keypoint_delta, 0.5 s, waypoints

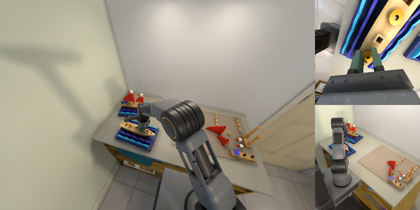R -113 637 397, -19 98 -7, -36 0 93, 24. Base. Camera 1556, 0 71 70, 100 0 0

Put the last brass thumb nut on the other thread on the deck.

R498502481479501576537500523 B500500500
